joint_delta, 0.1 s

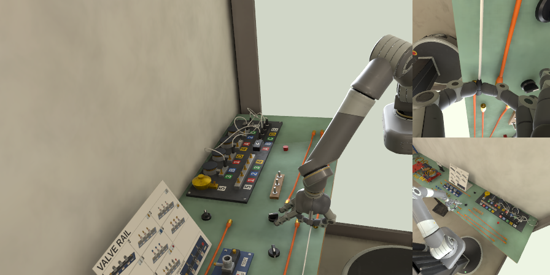R joints -72 52 -21 99 -8 49 43, 398 385 54, 8 -28 -96, 99 -4 10, 5, tips 0 -19 158, 30 112 167, 0 9 161, -30 108 171. Torso joints 878. Base. Camera 272 1548 1019, 33 -82 -46, -94 -32 -12

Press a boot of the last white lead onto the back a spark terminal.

R499433484568484497486495t500505498i500492505m500492496r500501499 B500500500
